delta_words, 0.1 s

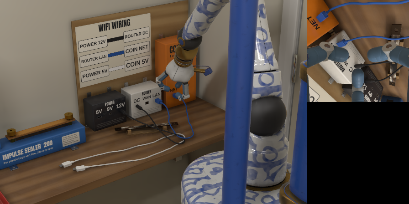R 56 666 1561, -17 88 45, -52 31 -80, 29, tips 0 -23 133, 20 11 133, -19 11 133. Base. Camera 790, -1 41 91, 100 2 0

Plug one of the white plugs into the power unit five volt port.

R left 50 up 4 near 46 tipnear 4 ccw 11 tipright 2 close 1t500500500i500500500m500500500 B500500500
